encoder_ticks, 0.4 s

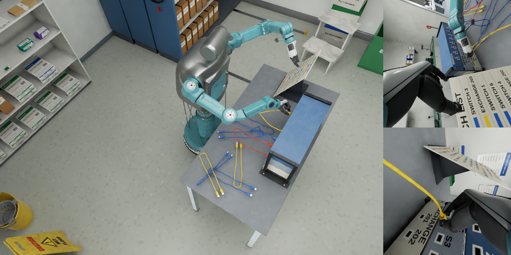R joints 77 4 -78 67 49 -38 -36, 637 102 934, 69 0 -73, 0 100 1, 3, tips 13 33 124, 16 58 125, 7 45 62. L joints 92 66 -51 107 84 -76 -33, 539 326 1181, 50 27 -82, -48 88 0, 46, tips 15 -5 124, 15 -88 126, 6 -44 74. Torso joints 294. Base. Camera 801 -1075 2526, -36 39 -85, 82 57 -9
2925,2093,1160,2812,2610,1613,1644,3,13,33,124,16,58,125,7,45,62,3091,2797,1472,3267,3004,1183,1674,46,15,-5,124,15,-88,126,6,-44,74,294,0,0,2048

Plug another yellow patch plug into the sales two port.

2916,2079,1172,2807,2550,1593,1717,0,17,45,120,18,46,121,6,45,62,3091,2797,1472,3267,3004,1183,1674,46,15,-5,124,15,-88,126,6,-44,74,294,0,0,2048
